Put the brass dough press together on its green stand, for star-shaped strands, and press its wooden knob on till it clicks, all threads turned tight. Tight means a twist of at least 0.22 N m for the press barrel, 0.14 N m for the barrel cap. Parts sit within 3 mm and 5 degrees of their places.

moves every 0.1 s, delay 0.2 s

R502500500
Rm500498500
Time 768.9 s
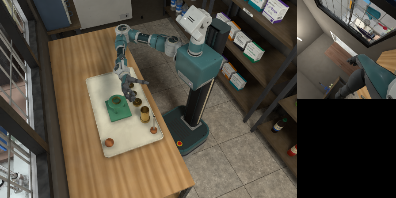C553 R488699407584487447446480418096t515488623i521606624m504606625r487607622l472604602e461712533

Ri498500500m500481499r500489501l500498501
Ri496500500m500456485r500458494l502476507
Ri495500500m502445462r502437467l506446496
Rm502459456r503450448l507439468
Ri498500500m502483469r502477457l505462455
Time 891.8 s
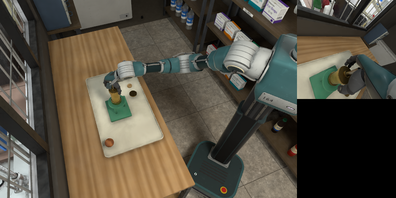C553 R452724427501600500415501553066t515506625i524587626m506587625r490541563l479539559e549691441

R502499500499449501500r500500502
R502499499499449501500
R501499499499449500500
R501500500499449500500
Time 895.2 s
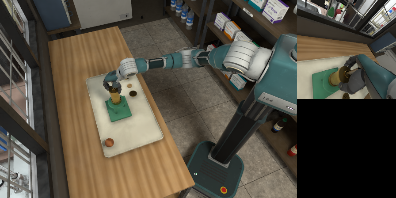C553 R452724427500600499414500550051t516513624i524579625m506580625r490542556l478541551e552688445

R501499500501550499500
R501499500500548499500
R501499500500542499500t500530493r500501500l500501500
R502498500500534499500
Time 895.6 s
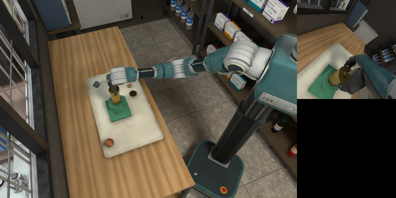C553 R452724428500600499458501591051t516513625i524578625m506580625r490542556l478541551e539692431

R502498500500520499500
hold
hold
Rt501523496i499489498m500488497
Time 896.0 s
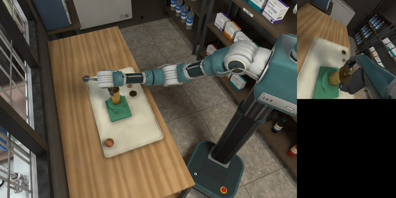C553 R451724428500600500512500599051t515513624i524578625m506580625r490543556l478542551e529690420

Rt500508499i499496499m500496499
R502499500500499501500t500499500i500501500m500501500
R502499500500498501500t500499500i500501500m500501500
R502499500500497500500t500498500i500501500m500501500
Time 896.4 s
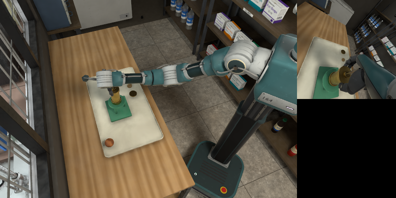C553 R451724428501600500514500599053t515513624i525580625m506581625r490543556l478542551e529690419

R501499500500492500500t499498500i500502500m500502500
R501499500500485500500t499494500i499505500m500505500r500499501l500499501
R502499500500470501500t500495500i499506500m500507500r500500503l500500503
R502499500500458501500t500497500i499504500m500504500r500499504l500499504
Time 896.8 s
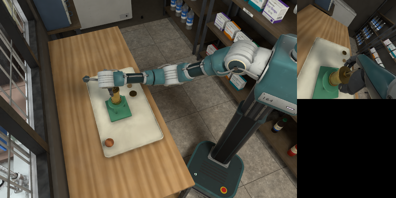C553 R451724428500600500506500600058t515510624i525582625m506583625r490543556l478542551e530691420

R503499500500451501500m500501500r500498507l501498506
R502499500500450500500t500501500m500498500l501497504
R502499500500449500500r500499505l500500502
R501499500500449501500m500499500r500500502l500500502
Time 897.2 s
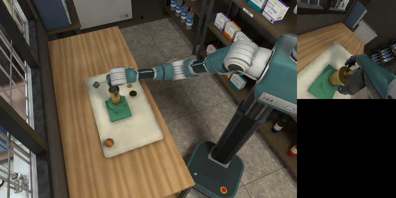C553 R452724428500600500451500587067t515506624i524587625m506588625r490541562l478540557e540693431

R502499500499449501500r500500502
R502500499499449501500
R502499499500449501500
R502499500500450501500
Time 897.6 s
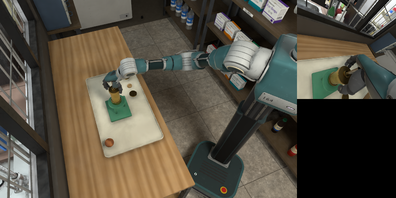C553 R452724428501600500406501534065t515507624i523587625m506587625r490540566l478540559e553690444

R501499500499450501500
R501499500499450500500
R501500500499449500500
R501499499499449500500
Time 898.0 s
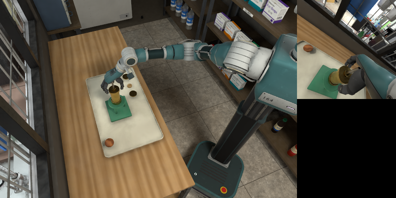C553 R453724428500600500406500465065t515507624i523587625m506587625r490540566l478539559e556681453

R501499499499449501500
R501499499500450501500
R502500499500451500500
R501499499500457500500
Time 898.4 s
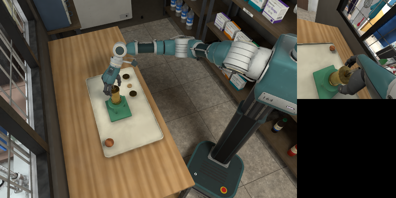C553 R453724428500600500451500413065t515507624i523587625m506587625r490540566l478539559e546674453

R501498499500466500500i500499500m500499500
R502498500500478500500t500506500i500493500m500494500
Rt500511500i500488500m500488500
Rt500511500m500489500
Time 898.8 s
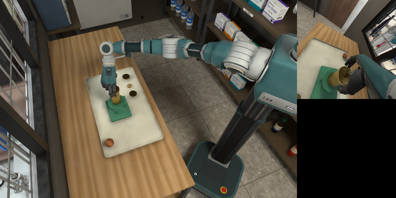C553 R452724428499600500503500400065t515507624i523586625m506586625r490540566l478539559e530667445

Rt500503500i500499500m500499499r500500499l501500500
Rt501514498i499495499m500495498r500500497l501500498
Rt502526496i499490499m500490497
Rt502528495i499487499m500487497r500500497l501500497
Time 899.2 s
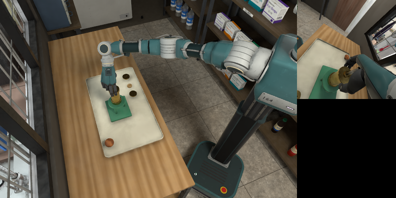C553 R452724428499600499508500400054t515511625i524579625m506580626r490540566l478539559e527665443

Rt502529494i499484498m500484496r500500497
R503499498500507500500t502529493m500483496r500500497l501500498
R502499498500518500500r500500497l500500498
R502499499500532500500m499485496r500500497l500500498
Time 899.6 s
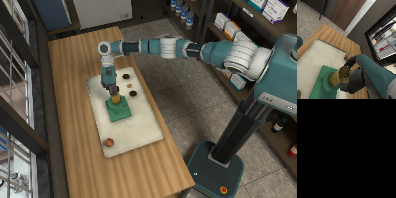C553 R452724428500600500507500400051t515514625i524579626m507580625r490540562l479540556e527665443

R502499499500542500500
R502499499500548500500t503530493r500501497l500501498
R501499499500550500500
R501499499500550500500
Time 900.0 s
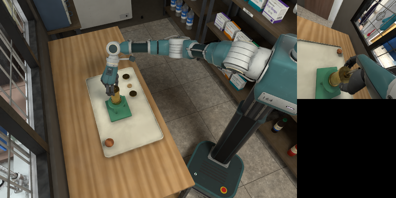C553 R453724428500600500462500408051t514514624i524579626m506580625r490540559l479540554e538672449

R501499499500550500500m500484496r500501499l500501499
R501499499500550500500
R500499500501550500500
R500499500501550500500t504529494i498484497r499501499l500501499
